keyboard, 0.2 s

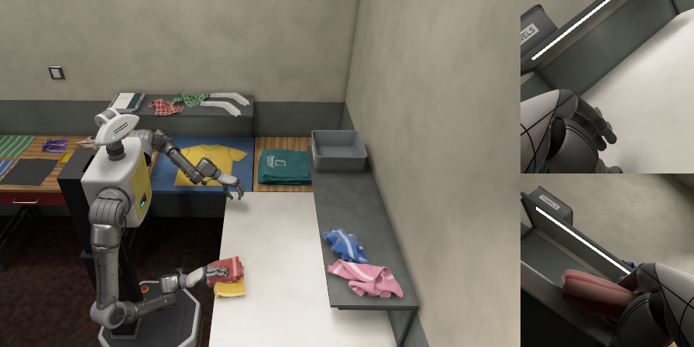R -185 1493 1165, 86 50 6, 50 -86 4, 104, tips 9 -10 133, 25 113 135, 7 113 135, -11 114 131. L -130 1382 1611, 25 97 -4, -95 25 17, 28, tips 15 -29 134, 25 -73 136, 6 -73 135, -11 -73 131. Base. Camera 1485, 0 61 80, 100 0 0

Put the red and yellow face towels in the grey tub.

R> f1 middle -1 0 1 ring -1 1 -1
